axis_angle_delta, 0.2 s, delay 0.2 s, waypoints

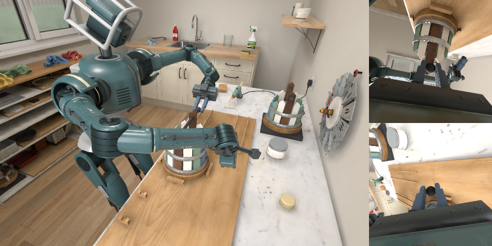R 595 -95 996, 10 60 -80, 15 -80 -58, 22. L 405 86 1067, -1 -88 -47, 100 -1 -1, 22. Base. Camera 637 -705 1501, -30 80 -53, 93 36 2

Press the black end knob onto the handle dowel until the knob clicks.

right position: -6.9 -8.1 3.2; rotation: 0.30 0.70 -0.65 45.7; gripper: 0.0
left position: 0.0 -3.0 0.0; rotation: -0.78 0.12 0.62 0.9; gripper: 0.0
base: 0.0 0.0 0.0
